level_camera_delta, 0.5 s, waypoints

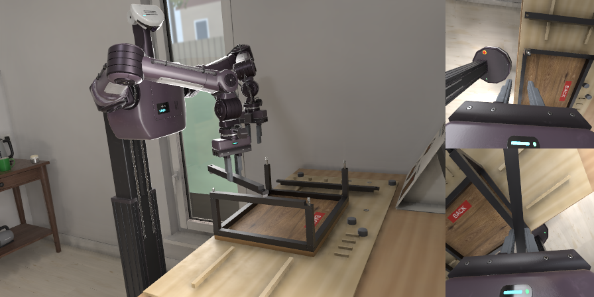R 5 324 1107, 0 100 -1, -89 0 -46, 20. L 100 294 1492, 0 100 0, 86 0 -51, 34. Base. Camera 564, -2 21 98, 100 9 0

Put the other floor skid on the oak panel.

R498499498500500500480 L498499498500500500500 B513520544
